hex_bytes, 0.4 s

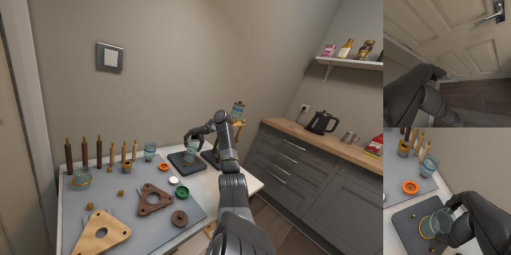R 94 379 668, 0 100 0, -92 0 39, 51, tips 16 12 125, 24 78 125, 6 77 125, -10 43 56, -22 42 51. L -439 113 -1, 0 100 0, 92 0 -38, 96, tips 15 12 123, 21 -106 124, 4 -106 125, -13 -107 122, -28 -104 102. Base. Head -68 17. Camera 495, 9 38 92, 97 -23 0

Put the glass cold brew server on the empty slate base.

7F48028528008008009FA800800800800800800800800800800800800800800800800800800800800800000800800800800800800800800800800800800800800800800800800800800
